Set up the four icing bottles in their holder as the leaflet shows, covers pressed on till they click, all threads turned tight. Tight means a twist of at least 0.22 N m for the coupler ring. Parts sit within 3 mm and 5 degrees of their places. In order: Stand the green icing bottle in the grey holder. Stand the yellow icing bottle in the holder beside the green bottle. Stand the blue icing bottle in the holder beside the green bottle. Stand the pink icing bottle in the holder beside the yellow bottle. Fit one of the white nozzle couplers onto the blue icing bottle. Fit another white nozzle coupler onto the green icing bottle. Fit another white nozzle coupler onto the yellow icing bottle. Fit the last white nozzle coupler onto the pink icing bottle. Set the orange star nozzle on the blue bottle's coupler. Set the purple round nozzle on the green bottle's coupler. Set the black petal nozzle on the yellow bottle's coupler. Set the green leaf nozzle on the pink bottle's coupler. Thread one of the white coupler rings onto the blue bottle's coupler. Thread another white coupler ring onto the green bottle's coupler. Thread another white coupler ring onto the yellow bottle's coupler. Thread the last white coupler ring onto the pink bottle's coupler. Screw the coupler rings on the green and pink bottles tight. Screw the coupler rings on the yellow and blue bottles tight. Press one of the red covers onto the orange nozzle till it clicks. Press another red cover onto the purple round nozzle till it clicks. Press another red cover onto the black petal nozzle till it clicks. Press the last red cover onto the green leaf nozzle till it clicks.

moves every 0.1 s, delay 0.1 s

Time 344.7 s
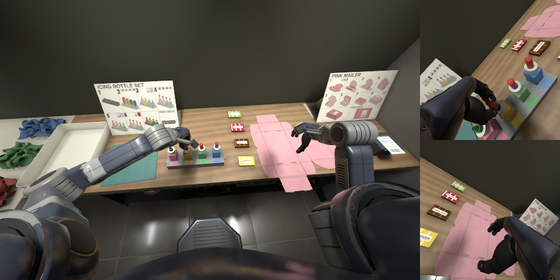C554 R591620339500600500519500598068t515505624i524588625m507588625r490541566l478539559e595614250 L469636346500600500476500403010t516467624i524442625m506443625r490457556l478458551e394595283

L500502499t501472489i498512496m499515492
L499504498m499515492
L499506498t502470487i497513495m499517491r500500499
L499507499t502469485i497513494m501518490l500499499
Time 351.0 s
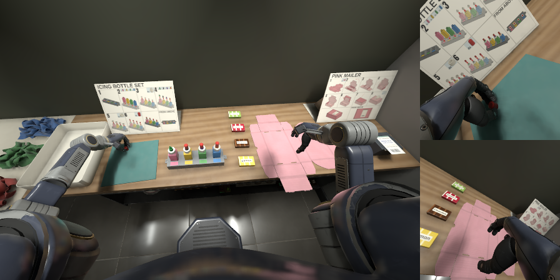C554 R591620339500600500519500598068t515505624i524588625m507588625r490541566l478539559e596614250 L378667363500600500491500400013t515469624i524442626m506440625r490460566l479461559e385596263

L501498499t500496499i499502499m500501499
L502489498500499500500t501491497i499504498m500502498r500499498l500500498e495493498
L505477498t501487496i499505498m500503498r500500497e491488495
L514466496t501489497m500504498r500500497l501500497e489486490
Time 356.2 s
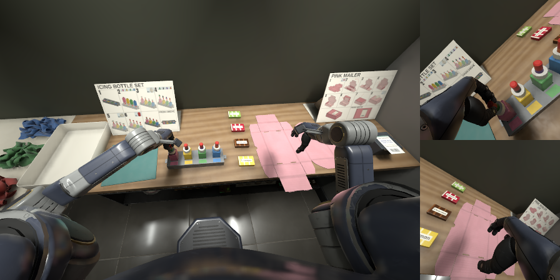C554 R591620339500600500519500598068t515505624i524588625m507588625r490541566l478539559e595614251 L451637346500600501493501400007t516466623i523445625m507442624r490457556l478459551e386596271

hold
hold
hold
L497506498t503477491i500513495m500511495
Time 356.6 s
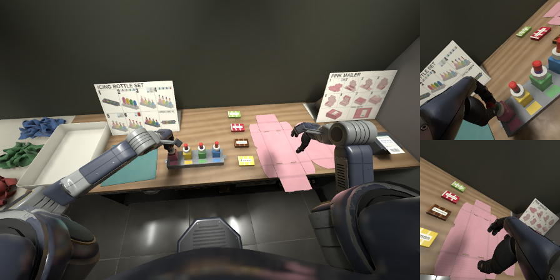C554 R591620339500600500519500598068t515505624i524588625m507588625r490541566l478539559e595614251 L451637346500600501493501400007t515466623i520446625m505442624r490457556l478459551e386596271

L497502498t501492498i500504499m500504499e499497502
L497500499t500501500i499499500m500499500
L498498498t500502500i499497500m500498500
L499495498t500502500i499496500m500496500
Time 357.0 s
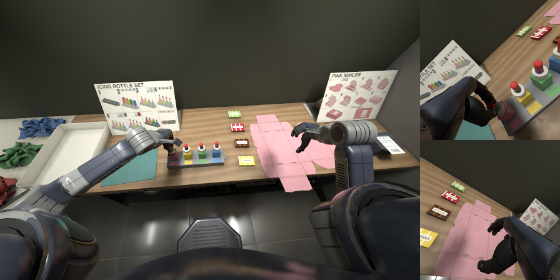C554 R591620339500600500519500598068t515505624i524588625m507588625r490541566l478539559e596614251 L451637345500600500493500400012t515469624i521444625m505440625r490457556l478459551e386595271

L499492498t500503500i499496500m500496500
L500485498t500511500i500485500m501488500r500500503l501501504
L499478498t500516500i502482500m501483500r500501504l500501503
L496468494i503483500r500502507l501502505e494485506
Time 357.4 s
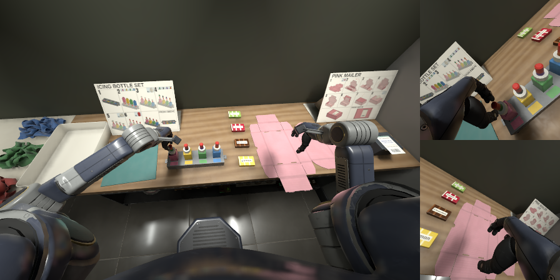C554 R591620339500600500519500598068t515505624i524588625m507588625r490541566l478539559e596614250 L451630345500600500493500400034t515478624i521431625m505428625r490458559l478459553e386593273

L492461489r500501504l500501503e490481502
L486462481r500499503e487482492
L482468474r500500502l500500502
L479476471i501499500
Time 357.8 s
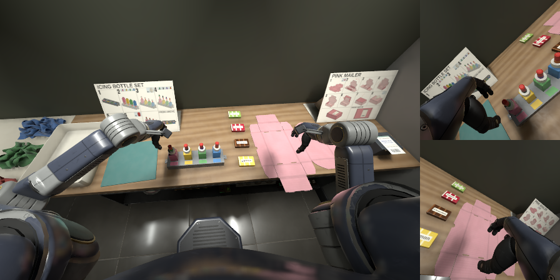C554 R591620339500600500519500598068t515505624i524588625m507588625r490541566l478539559e596614250 L446614337500600501493501400050t515486624i523421625m505421625r490458563l478461557e380585269

L479483471m501500500l501500502
L483490475r500501502l501500502
L487496482
L493499491
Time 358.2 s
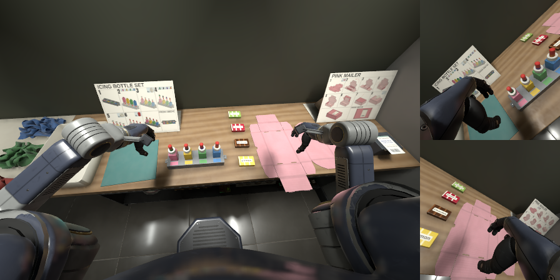C554 R591620339500600500519500598068t515505624i524588625m507588625r490541566l478539559e596614251 L438609327500600501493501400050t515486624i524421625m506421625r490460566l479461559e377585256

hold
hold
hold
hold
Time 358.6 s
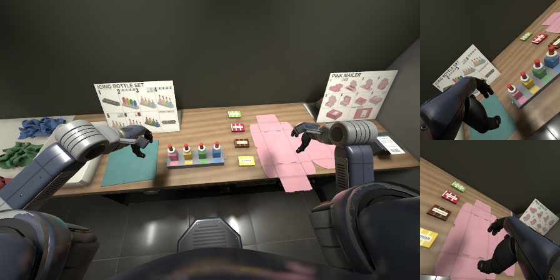C554 R591620339500600500519500598068t515505624i524588625m507588625r490541566l478539559e596614251 L437609327500600500493500400050t515486624i524421625m506421625r490460566l479461559e376585255

hold
hold
hold
hold
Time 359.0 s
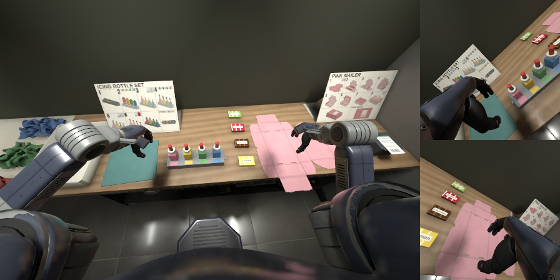C554 R591620339500600500519500598068t515505624i524588625m507588625r490541566l478539559e596614251 L437609327500600500493500400050t515486624i524421625m506421625r490460566l479461559e376585255

hold
hold
hold
hold
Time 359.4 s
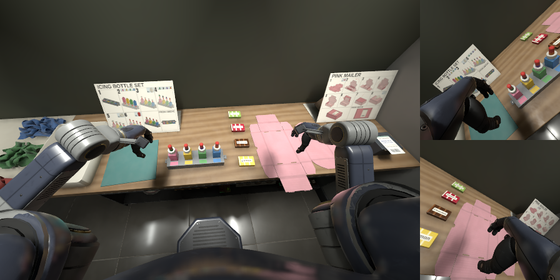C554 R591620339500600500519500598068t515505624i524588625m507588625r490541566l478539559e596614251 L437609327500600500493500400050t515486624i524421625m506421625r490460566l479461559e376585255

done
